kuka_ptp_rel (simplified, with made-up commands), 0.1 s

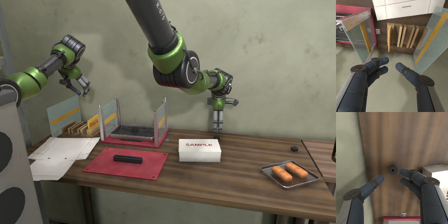R joints 18 32 49 22 -46 145, 687 -392 63, 0 0 -100, -99 -11 0, 34, tips 0 -26 145, 12 25 146, -12 25 147. L joints -8 10 104 -39 -93 -83, 608 214 214, 44 -7 -90, 3 100 -6, 14, tips 0 16 145, 12 -15 146, -12 -15 146. Torso joints 694. Base. Camera -353 -436 488, 92 24 -33, 24 -97 -2

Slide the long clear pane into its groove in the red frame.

R: GRIP(33.6)
L: PTP_REL {A1 2.67, A2 -0.11, A3 0.43, A4 0.52, A5 0.98, A6 -2.19}
L: GRIP(14.8)
